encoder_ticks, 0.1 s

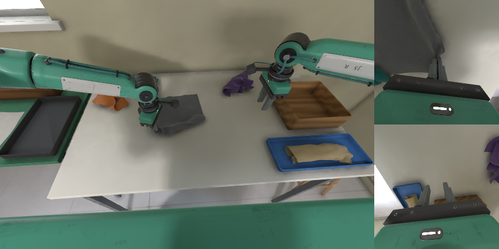R joints 104 59 -107 111 -85 83 -42, 540 -317 142, 0 0 -100, 100 3 0, 35. L joints 100 30 -117 110 90 -67 -28, 517 107 48, 0 0 -100, -96 27 0, 3. Torso joints 570. Head -3 53. Camera 129 -5 573, 60 -3 -80, -5 -100 0
3227,2724,835,3309,1077,2994,1574,35,3187,2393,720,3304,3077,1290,1732,3,570,2016,2649

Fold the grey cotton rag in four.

3226,2723,834,3309,1076,2994,1575,35,3196,2434,708,3371,3053,1291,1744,4,570,2016,2650
